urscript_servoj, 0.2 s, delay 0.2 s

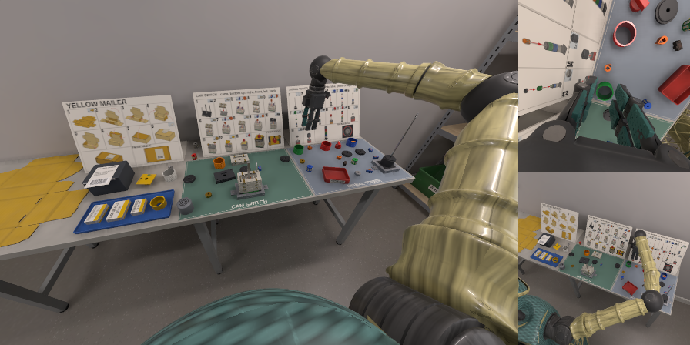R joints 133 60 47 87 -69 -87 -63, 759 -531 143, -1 1 -100, -99 14 1, 33. Torso joints 422. Base. Camera 129 -31 518, 70 -27 -66, -36 -93 0
servoj([2.3200, 1.0437, 0.8261, 1.5237, -1.2091, -1.5259, -1.0992])
rq_move(180)
set_torso([0.422])
set_base([0.000, 0.000, 0.0000])

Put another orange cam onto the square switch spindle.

servoj([2.3137, 1.0524, 0.8177, 1.5307, -1.2180, -1.5108, -1.1058])
set_base([0.000, 0.000, 0.0001])
